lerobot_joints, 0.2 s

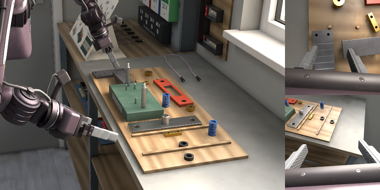R joints -4 126 -101 138 69 15 -119, 255 -395 185, 84 22 -49, 32 -94 12, 110. L joints 70 79 -91 115 -49 -22 -68, 475 328 75, 42 -5 -91, -8 -100 2, 63. Torso joints 765. Base. Camera 60 -1318 698, 28 87 -41, 95 -30 3
{"right_j1.pos": -4.4, "right_j2.pos": 126.0, "right_j3.pos": -101.5, "right_j4.pos": 137.7, "right_j5.pos": 69.2, "right_j6.pos": 15.3, "right_j7.pos": -119.4, "right_grip.pos": 100, "left_j1.pos": 69.7, "left_j2.pos": 79.3, "left_j3.pos": -90.6, "left_j4.pos": 114.7, "left_j5.pos": -48.6, "left_j6.pos": -21.7, "left_j7.pos": -67.9, "left_grip.pos": 57, "t1.pos": 765.1, "forward.pos": 0.0, "left.pos": 0.0, "turn_left.pos": 0.0}

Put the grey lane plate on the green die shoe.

{"right_j1.pos": -4.4, "right_j2.pos": 126.0, "right_j3.pos": -101.5, "right_j4.pos": 137.7, "right_j5.pos": 69.2, "right_j6.pos": 15.2, "right_j7.pos": -119.4, "right_grip.pos": 100, "left_j1.pos": 68.7, "left_j2.pos": 79.4, "left_j3.pos": -90.8, "left_j4.pos": 114.6, "left_j5.pos": -50.7, "left_j6.pos": -24.3, "left_j7.pos": -62.0, "left_grip.pos": 57, "t1.pos": 765.1, "forward.pos": 0.1, "left.pos": -0.1, "turn_left.pos": 0.0}
